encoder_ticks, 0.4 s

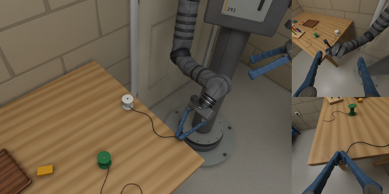R joints 19 0 -38 99 2 -110 -85, 592 -107 21, 67 -36 -64, -48 -88 0, 0. L joints 43 44 -25 137 -120 99 -57, 394 74 290, 15 -74 -66, -96 4 -27, 124. Camera 1180 -78 915, -62 -19 -76, -33 94 4
2261,2043,1620,3170,2068,795,1082,0,2535,2549,1768,3601,677,3178,1400,124

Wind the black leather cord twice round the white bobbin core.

2254,2033,1620,3189,2066,775,1079,37,2535,2549,1768,3601,677,3178,1400,124
